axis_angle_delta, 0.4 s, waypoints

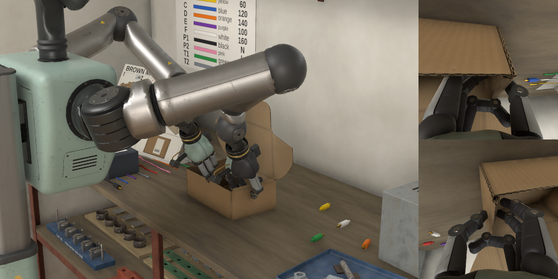R 533 -110 920, 43 19 -88, -3 98 20, 13, tips 0 -9 146, 23 30 148, 0 22 149, -23 -22 97. L 549 109 897, 43 9 -90, 0 99 10, 5, tips 0 16 148, 23 -6 142, 0 -6 147, -23 24 82. Base. Camera -546 -1417 1591, 56 77 -30, 81 -59 -1

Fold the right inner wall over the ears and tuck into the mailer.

right position: 0.1 0.2 -1.5; rotation: -0.95 0.27 -0.18 1.6; gripper: 0.0; thumb: 0.0 0.7 -0.2; index: 0.2 0.0 0.0; middle: 0.0 -0.8 -0.2; ring: 0.0 0.0 0.0
left position: -0.2 0.1 -1.2; rotation: -0.83 0.52 -0.19 1.6; gripper: 0.0; thumb: 0.0 -1.3 -0.5; index: 0.0 0.3 -0.1; middle: 0.0 0.7 -0.3; ring: 0.0 -0.2 1.1
base: 0.0 0.0 0.0
